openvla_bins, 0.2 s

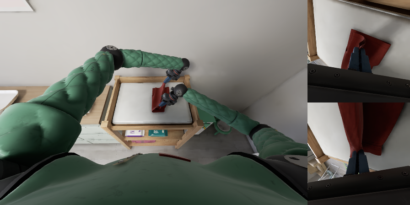R 57 21 813, -57 48 67, 82 28 50, 4. L 103 -181 901, -57 49 66, 82 28 50, 3. Base. Head 0 56. Camera 1658, 0 -55 -83

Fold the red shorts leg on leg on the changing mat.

123 125 124 129 135 124 0 118 123 119 128 135 123 14 128 128 128 128 128
